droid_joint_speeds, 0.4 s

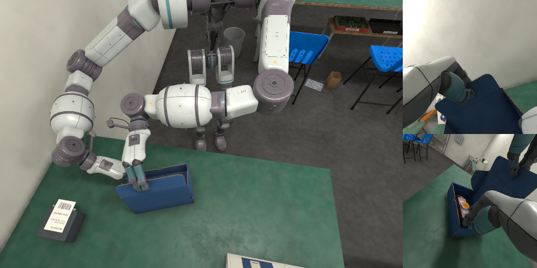R joints 19 59 0 96 100 -70 -63, 578 -464 98, 9 16 -98, 46 87 18, 0, tips 21 63 148, 35 57 152, 5 63 153. L joints 95 -12 -98 88 2 -102 98, 672 -367 280, 65 3 -76, -76 -3 -65, 0, tips 21 -51 152, 28 -68 154, 5 -68 155. Torso joints 516. Base. Camera 897 -195 930, -50 6 -86, 15 99 -2

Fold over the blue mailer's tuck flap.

[0.01, 0.00, 0.00, 0.00, 0.00, 0.00, 0.00, 1.00, -0.012, -0.059, 0.021, 0.006, 0.038, 0.020, -0.004, 0.023, 0.012, -0.25, -0.05, -0.23, -0.07, -0.84, -0.17, 0.01, 1.00, 0.000, 0.000, 0.000, 0.000, 0.000, 0.000, 0.000, 0.000, 0.000, -0.003, 0.000, 0.000, 0.000]
